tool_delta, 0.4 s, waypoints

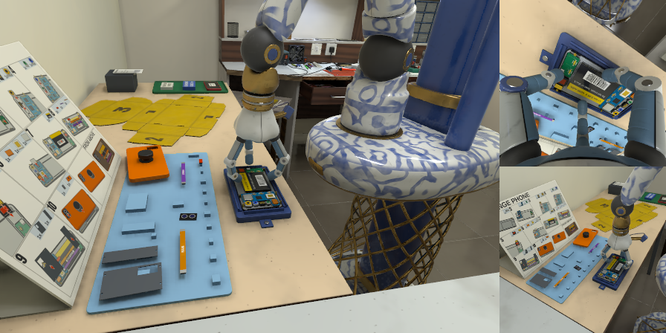R 22 323 583, -1 100 8, 20 8 -98, 64, tips 0 -40 142, 35 20 142, -35 20 142. Base. Camera 360, 2 47 88, 100 -5 0

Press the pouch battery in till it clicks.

R500503500499500500486t500505494i493496491m507497491 B500500500
